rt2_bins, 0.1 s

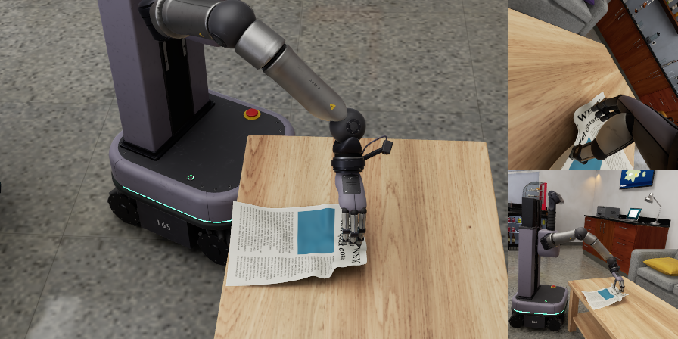R 607 -312 488, -4 -5 -100, 58 -81 1, 65, tips 13 1 104, 18 81 105, 3 78 105, -10 79 102. Camera 1108 -1379 1699, -42 61 -67, 85 53 -5

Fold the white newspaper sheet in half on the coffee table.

0 128 129 127 129 128 126 46 128 128 128 128 128 128 128 128 128 128 128 128
